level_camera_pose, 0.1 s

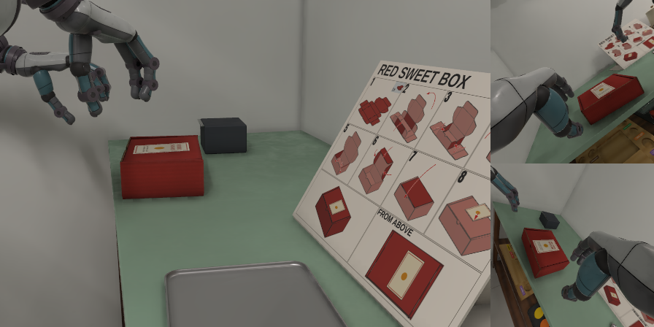R -212 111 869, 12 98 14, 64 -18 75, 69, tips 21 13 153, 30 103 154, 6 103 154. L -360 169 1170, 55 83 1, -83 55 -2, 70, tips 21 -12 153, 30 -103 154, 6 -103 155. Base. Camera 318, 0 25 97, 100 0 0
R447528467512598514564482575069t500500500i500500500m500500500 L410542543555583501417555498070t500500500i500500500m500500500 B500500500

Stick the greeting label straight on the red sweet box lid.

done
